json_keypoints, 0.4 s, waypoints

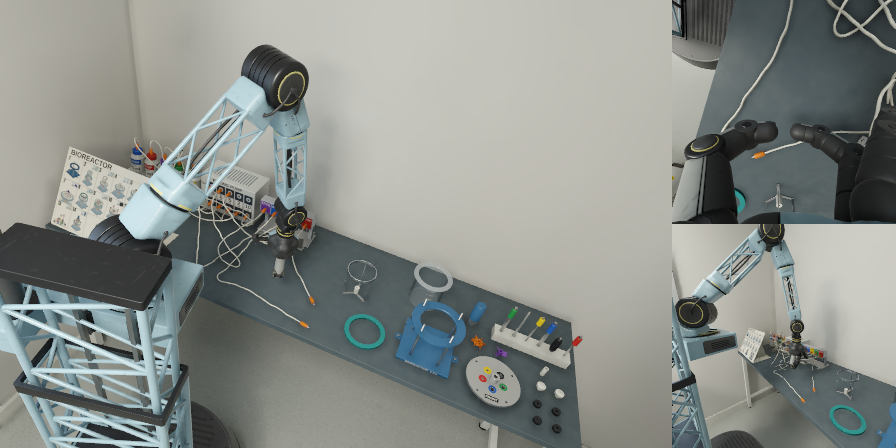R 489 -255 911, 6 8 -100, 97 21 8, 14, tips 0 -20 158, 30 122 159, 0 18 160, -30 122 159. Base. Camera -588 -432 2015, 78 1 -62, 15 -97 17
{"arm": {"points": [481.7, -264.0, 1030.8, 472.4, -258.2, 910.1, 505.6, -251.0, 912.6], "thumb": [0.0, -19.7, 157.7], "index": [30.3, 122.3, 159.2], "middle": [0.0, 17.7, 160.0], "ring": [-30.3, 122.1, 159.3]}, "base": [0.0, 0.0, 0.000]}

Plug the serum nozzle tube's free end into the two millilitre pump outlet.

{"arm": {"points": [380.5, -354.0, 1001.5, 372.5, -349.6, 880.6, 404.9, -358.2, 882.8], "thumb": [0.0, -19.5, 157.7], "index": [30.3, 125.6, 156.0], "middle": [0.0, 18.3, 160.3], "ring": [-30.3, 126.0, 155.5]}, "base": [0.2, 0.0, 0.000]}
